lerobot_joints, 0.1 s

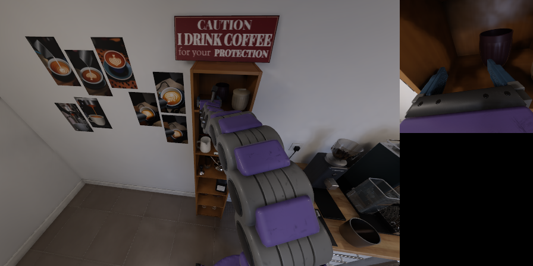R joints -14 8 -3 24 -156 8 -15, 752 175 663, 99 12 -12, 12 -99 0, 94. Torso joints 331. Base. Head 6 39. Camera 59 151 981, 77 8 -63, 10 -99 0
{"j1.pos": -14.3, "j2.pos": 7.6, "j3.pos": -3.4, "j4.pos": 24.0, "j5.pos": -155.8, "j6.pos": 7.6, "j7.pos": -15.0, "grip.pos": 100, "t1.pos": 331.5, "forward.pos": 0.0, "left.pos": 0.0, "turn_left.pos": 0.0, "pan.pos": 5.8, "tilt.pos": 39.0}

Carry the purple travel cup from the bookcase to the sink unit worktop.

{"j1.pos": -14.1, "j2.pos": 7.6, "j3.pos": -3.7, "j4.pos": 24.0, "j5.pos": -155.2, "j6.pos": 7.6, "j7.pos": -15.0, "grip.pos": 100, "t1.pos": 331.4, "forward.pos": -0.1, "left.pos": -0.1, "turn_left.pos": 0.0, "pan.pos": 5.8, "tilt.pos": 39.0}
